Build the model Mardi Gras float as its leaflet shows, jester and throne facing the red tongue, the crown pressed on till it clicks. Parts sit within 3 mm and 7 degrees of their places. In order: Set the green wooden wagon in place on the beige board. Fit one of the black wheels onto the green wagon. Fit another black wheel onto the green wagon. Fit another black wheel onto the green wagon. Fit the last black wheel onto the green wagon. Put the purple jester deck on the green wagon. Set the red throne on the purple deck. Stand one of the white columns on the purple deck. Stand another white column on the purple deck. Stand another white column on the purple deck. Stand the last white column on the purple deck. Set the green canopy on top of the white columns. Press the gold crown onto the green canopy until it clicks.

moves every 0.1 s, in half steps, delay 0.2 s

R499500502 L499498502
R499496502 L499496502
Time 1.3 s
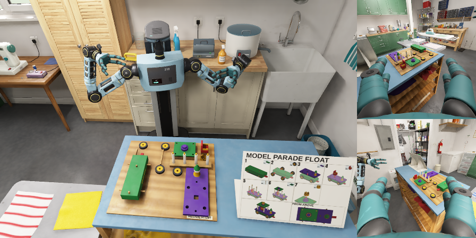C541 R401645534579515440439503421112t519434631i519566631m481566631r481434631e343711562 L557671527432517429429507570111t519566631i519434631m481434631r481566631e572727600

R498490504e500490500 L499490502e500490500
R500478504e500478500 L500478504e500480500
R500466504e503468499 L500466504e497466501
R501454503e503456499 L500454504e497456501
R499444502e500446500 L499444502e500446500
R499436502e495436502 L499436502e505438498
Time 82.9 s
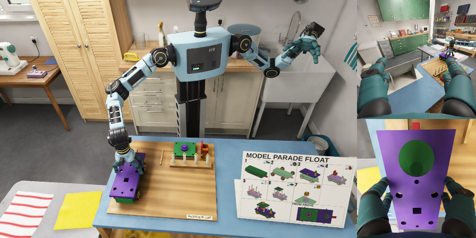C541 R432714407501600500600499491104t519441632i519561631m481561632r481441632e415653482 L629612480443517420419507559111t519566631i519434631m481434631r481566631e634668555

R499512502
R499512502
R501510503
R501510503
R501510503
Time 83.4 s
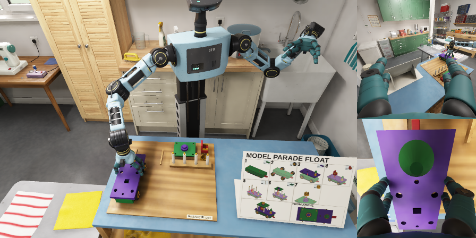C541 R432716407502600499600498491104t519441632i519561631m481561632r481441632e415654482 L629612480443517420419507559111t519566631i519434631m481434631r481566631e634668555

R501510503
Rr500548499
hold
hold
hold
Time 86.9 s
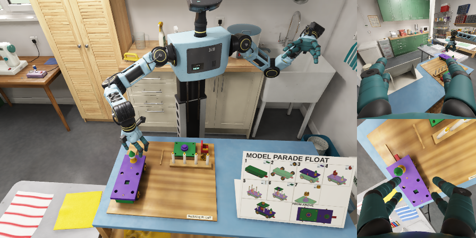C541 R448681412505600505577499437060t519463631i519539631m481538632r481462632e414643478 L630612480443517420419507559111t519566631i519434631m481434631r481566631e634668555

R580486527505574489500t500501500i500498500m500498500r500502500
R579496529505574489500t500505499i500494499m500493499r500506499
R578502528505574489500t500499500i500500501m500499500r500501500
R578508528505574487500m500501500
R576512527502574487500m500502500
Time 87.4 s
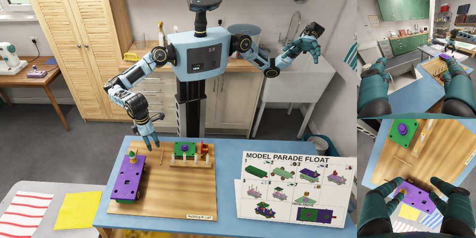C541 R465678418514599504532499405050t519467631i519533631m481533631r481466631e416647476 L630612480443517420419507559111t519566631i519434631m481434631r481566631e634668555

R573516528500574487500i500501500
R570518529499574488500r500499500
R569520528497574487500
R569522528497574487500
R568524530496574487500
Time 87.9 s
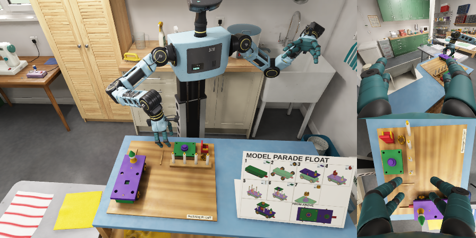C541 R481681424522597494477499403054t519465631i519535631m481535631r481466631e417652478 L630612481443517420419507559111t519566631i519434631m481434631r481566631e634668555

R566526529495574488500
R565528531494574490500
R562528532492574489500
R562530532491574491500
R560532533490574493500
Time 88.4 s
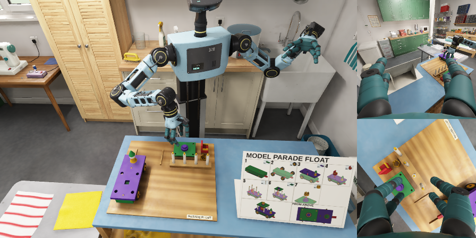C541 R496687430522595478429500430054t519465631i519535631m481535631r481465631e422660479 L630612481443517420419507559111t519566631i519434631m481434631r481566631e634668555

R561532534489574495500
R561534534489576495500
R568538539489574495500
R573546542490572497500
R580552545492558498500
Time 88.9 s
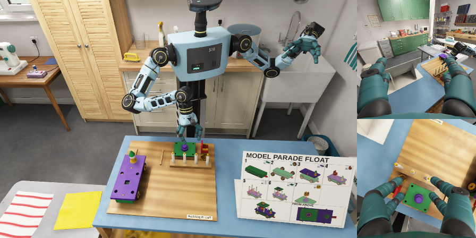C541 R507694435510593464404500473054t519465631i519535631m481535631r481465631e432670478 L630612481443517420419507559111t519566631i519434631m481434631r481566631e634668555

R583558544494540499500e604554521
R569558537496522500500e578548535
R545556527e552540544
R520538514e525526535
R504520506
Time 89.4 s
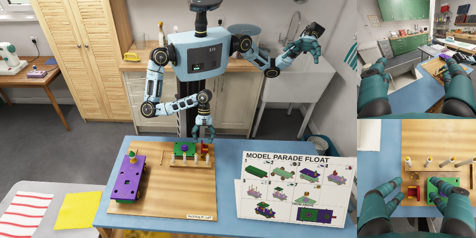C541 R525707444497591458400500508054t519465631i519535631m481535631r481465631e456685483 L630613481443517420419507559111t519566631i519434631m481434631r481566631e634668555

hold
hold
R497500501
hold
hold
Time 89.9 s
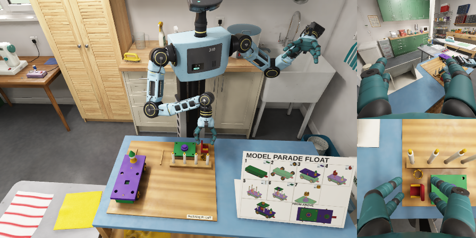C541 R525710445497591458400500508054t519465631i519535631m481535631r481465631e457686486 L630612481443517420419507559111t519566631i519434631m481434631r481566631e634668555

hold
R493500501
hold
hold
hold
R498518499e502508514
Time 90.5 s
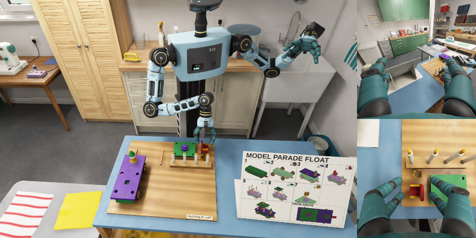C541 R525710445497591458400500508054t519465631i519535631m481535631r481465631e457686486 L630613481443517420419507559111t519566631i519434631m481434631r481566631e634668555

R498540499e503514533
R498560499e508522551
R498568499t500506500i500494500m500494500r500506500e509524561
R497564501t500504500i500498500m500498500r500502500e513522558
R497552501t500508499i500487498m500487498r500513498e512518551
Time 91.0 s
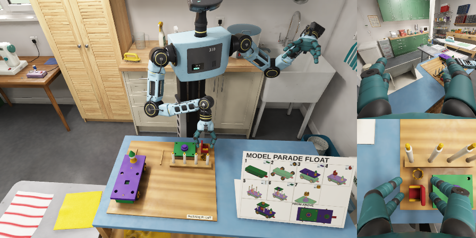C541 R525718444497591459400500508053t519466631i519534631m481534631r481466631e458690493 L630613481443517420419507559111t519566631i519434631m481434631r481566631e634668555

R496532503t500504500i500496500m500496500r500504500
Rt500504500i500495500m500495500r500505500
Rt500504501i500496501m500501501r500499501
Rt500504500
Rt500505499i500491498m500490498r500510498
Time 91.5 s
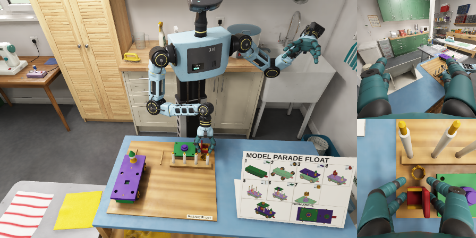C541 R525725444497591458400500508037t519473631i519526631m481527631r481472631e459692500 L630613481443517420419507559111t519566631i519434631m481434631r481566631e634668555

Rt500516495i500476491m500473491r500527491
Rt500522491i500467484m500463484r500537484
Rt500515495i500478490m500470488r500531488
Rt500489504i500518506m500498500r500503500
Ri500526509
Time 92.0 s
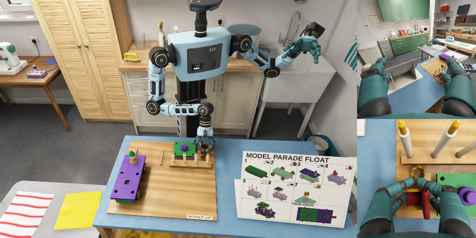C541 R525725444497591458400500508000t519491625i519503624m481524631r481474631e459692500 L630612481443517420419507559111t519566631i519434631m481434631r481566631e634668555

R500498500i500529508r500504500
R499478502i500515503m500496500r500506500e512504506
R497452501i500501500
R492416498i500495499m500494499r500507499
R482390491499496502500r500507498
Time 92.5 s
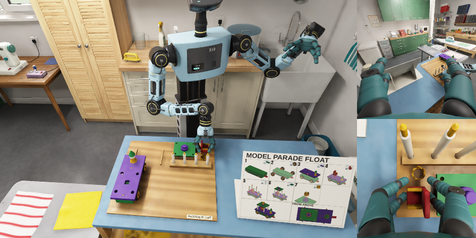C541 R525722445497591458400501508036t519477631i519529632m481527632r481474632e460692500 L630613480443517420419507559111t519566631i519434631m481434631r481566631e634668555

R463378479499486502500m500493499r500508498
R439380465500472500500i500498500m500492499r500508498e474480449
R417398451500456500500r500508498e439474453
R401420443500444500500m500491498r500509498e415468464
R389446437501438503500m500490498e402464481
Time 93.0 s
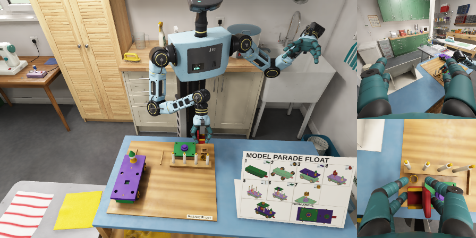C541 R517699439504591458400501493030t519477631i519524631m481527632r481474632e457690493 L630613481443516420419507559111t519566631i519434631m481434631r481566631e634668555

R385464435499436502500r500510498e398460493
R383480434499436502500m500489497
R382490433500436500500m500488497r500511497
R381496435500436500500
R381502435500436500500m500488496
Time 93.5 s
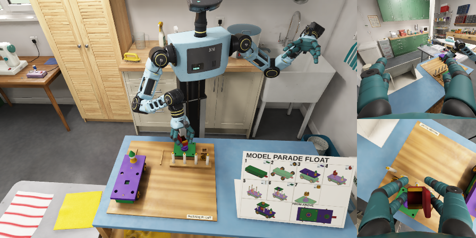C541 R493691425522591465415500448030t519477631i519523631m481526632r481475632e436681491 L630612481443516420419507559111t519566631i519434631m481434631r481566631e634668555

R382508436498436499500m500487496r500512497
R382512437500438500500
R383516438499438502500m500486496r500513496
R385518439497438501500
R389524441497440501500m500485496r500514496
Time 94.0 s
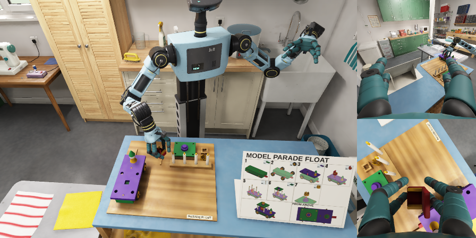C541 R468693410536591479448501415030t519477631i519523631m481526631r481474632e425672489 L630612481443517420419507559111t519566631i519434631m481434631r481566631e634668555

R391526445499444502500
R395528446499452502500r500515496
R400530449499462502500m500484495
R413532456499476502500r500516495
R427534463498486504500m500483495
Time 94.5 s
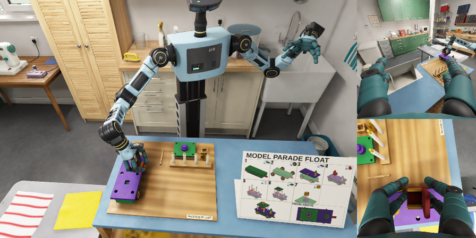C541 R445699397543590494486501401030t519477631i519523631m481525631r481474632e425661476 L630612480443517420419507559111t519566631i519434631m481434631r481566631e634668555

R448536474r500517495
R469538486m500483495
R485528495m500482495
Rr500518495
Rm500482494r500518494
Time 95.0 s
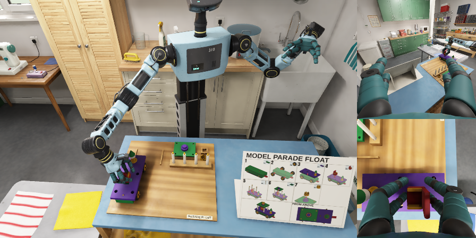C541 R434707391543590497492500400030t519477631i519523631m481525631r481474631e429655468 L629612480443517420419507559111t519566631i519434631m481434631r481566631e634668555

Rm500481494r500519494
R501500503
Rr500520494
Rm500480494
R504498502
Rm500479493r500521493
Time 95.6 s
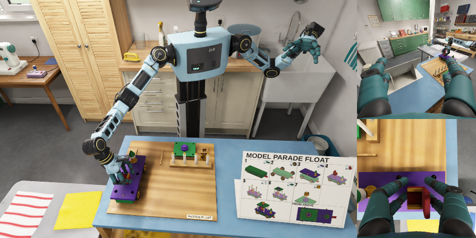C541 R434707391542591496492500400030t519477631i519523631m481525631r481475631e430656468 L630612480443517420419507559111t519566631i519434631m481434631r481566631e634668555

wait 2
Rm500478493r500522493
hold
Rr500523492
R503500504504500505500m500477493
R505504503510500512500m500477492
R508508502514500516500r500524492
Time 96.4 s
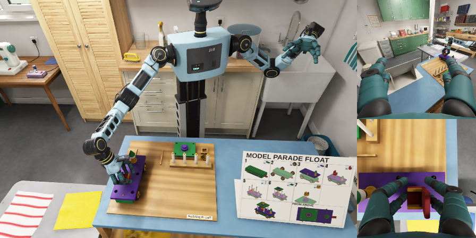C541 R435707391542591496492500400030t519477631i519523631m481525631r481475631e430656468 L630612480443517420419507559111t519566631i519434631m481434631r481566631e634668555

R506508501513500514500m500476492
R504506500509500509500r500525491
R502504501
R502502501m500475491
R503500499r500526491
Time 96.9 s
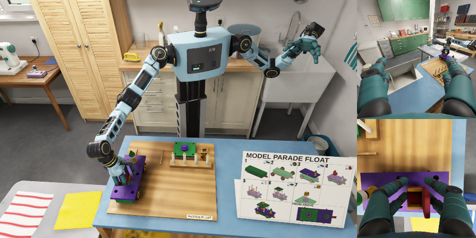C541 R436709391534594504491508401030t519477631i519523631m481525631r481475631e434653463 L630612480443517420419507559111t519566631i519434631m481434631r481566631e634668555

R505498498
R505500498m500474491r500526490
Rr500527490
R501502503496500498500
R498504504494500495500m500473490
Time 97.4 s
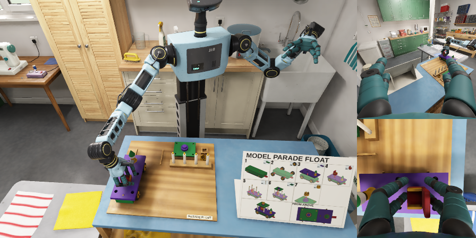C541 R436709390533594504491508401030t519477631i519523631m481525631r481475631e435653463 L630612480443517420419507559111t519566631i519434631m481434631r481566631e634668555

R496508507490500493500
R494508508488500489500r500528489
R495510511488500489500m500472490
R495508509491500491500r500529489
R496506507494500495500
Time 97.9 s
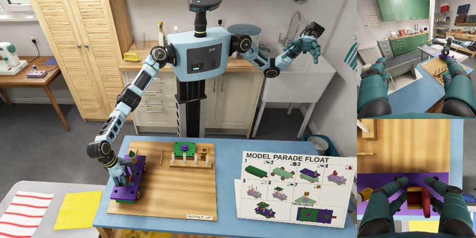C541 R436711391538592498492502400030t519477631i519523631m481525631r481475631e432656467 L629612480443517420419507559111t519566631i519434631m481434631r481566631e634668555

Rm500471489
Rr500530488
R501500503
hold
Rm500470488
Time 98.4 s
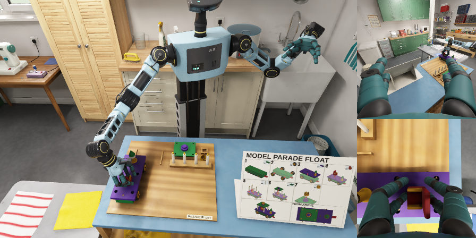C541 R435712391540591496492499400030t519477631i519523631m481525632r481475631e430657468 L630612480443517420419507559111t519566631i519434631m481434631r481566631e634668555

Rr500531488
Rt500493500i500506500m500475490r500525490
Rt500488500i500512499m500482492r500518492
Ri500511500m500484493r500516493
Ri500508500m500485494r500515494
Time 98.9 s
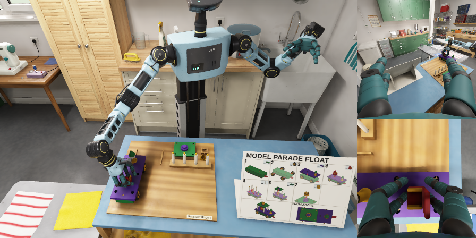C541 R435712391540591496492499400039t519472631i519527631m481525631r481475631e430657468 L630612480443517420419507559111t519566631i519434631m481434631r481566631e634668555

Rm500487495r500513495
Rm500489496r500511496
Rm500490496r500509496
Rm500492497r500508497
Rm500493498r500506498
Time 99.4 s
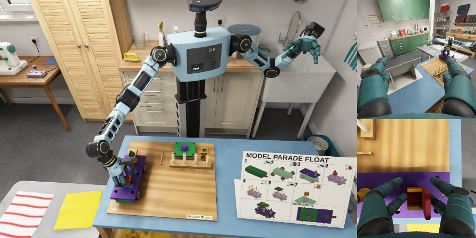C541 R435712391541591496492499400053t519465631i519535631m481526630r481475630e430657468 L630612480443517420419507559111t519566631i519434631m481434631r481566631e634668555

Rm500495499r500504499
Rm500497500r500503500
Rm500498500r500501500
Rm500500501r500500501
Rm500501501r500498501
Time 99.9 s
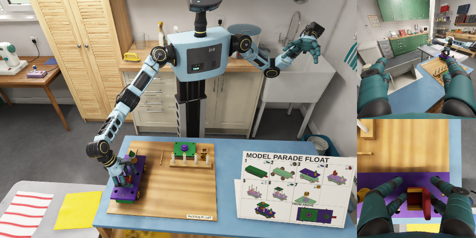C541 R435712391541591496492499400053t519465631i519535631m481527630r481473630e430657468 L630612480443517420419507559111t519566631i519434631m481434631r481566631e634668555

Rm500502501r500497501
Rm500503501r500496501
Rm500506501r500494501
Rm500506500r500494500
Rm500505500
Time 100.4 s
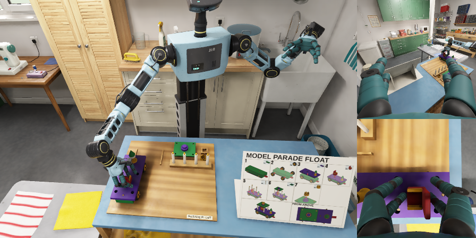C541 R435712391541591496492499400053t519465631i519535631m481530631r481469631e430657468 L630612480443517420419507559111t519566631i519434631m481434631r481566631e634668555

Rr500497500
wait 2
R501494503
R501478503
R501454503t500506500i500494500m500494500r500506500
R502422505t500503500i500496500m500496500r500504500
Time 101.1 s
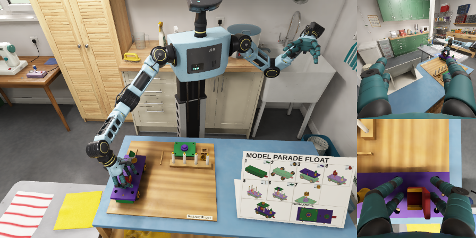C541 R435712391541591496492499400053t519465631i519535631m481535631r481465631e430657468 L630612480443517420419507559111t519566631i519434631m481434631r481566631e634668555

R506394505t500512498i500481496m500482496r500518496
R514372512500502496500t500505500i500495500m500495500r500505500
R528362516499502493500t500504500i500495500m500496500r500505500
R549370527499504488500i500499501m500500501r500500501e469476516
R570388538498506486500t500511497i500482494m500483495r500517495e460476527
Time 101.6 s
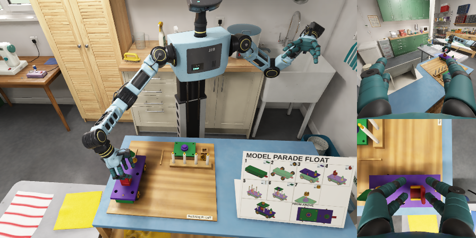C541 R437692392541591495491499400033t519475630i519523630m481524630r481476630e426654470 L629612480443517420419507559111t519566631i519434631m481434631r481566631e634668555

R594422550499506484500t500503501i500499501m500498501r500502501e452480541
R613456560500506482500t500507499i500490498m500490498r500510498e461500545
R625492564501506480500t500496502i500508503m500507503r500493503e475520545
R629518564499506479500
R629540564499506479500
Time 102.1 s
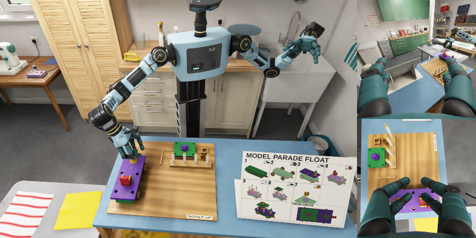C541 R455673401548587491486498401020t519480630i519516630m481517629r481483630e417652478 L629612481443517420419507559111t519566631i519434631m481434631r481566631e634668555

R627552563498506481500
R623562563498506481500r500499500
R621570562498506481500i500501500m500501500
R619576561498506481500
R617580557497506483500
